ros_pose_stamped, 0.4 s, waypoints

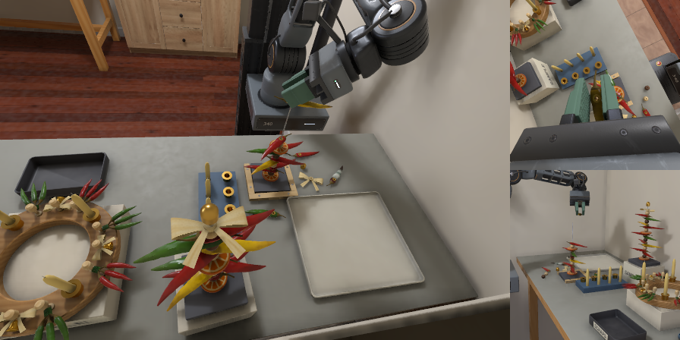R 476 -108 1137, -18 -68 -71, -97 26 0, 18. Base. Camera 854 -263 1392, -59 18 -78, 13 98 13
pose: {position: {x: 0.4756, y: -0.1083, z: 1.1369}, orientation: {x: 0.563, y: -0.734, z: 0.233, w: 0.300}}
gripper: {position: 0.0182}
base: {forward: 0.0000, left: 0.0000, turn_left: 0.000}

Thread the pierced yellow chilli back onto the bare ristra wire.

pose: {position: {x: 0.4831, y: -0.1055, z: 1.1149}, orientation: {x: 0.554, y: -0.740, z: 0.231, w: 0.304}}
gripper: {position: 0.0152}
base: {forward: 0.0001, left: 0.0000, turn_left: 0.000}
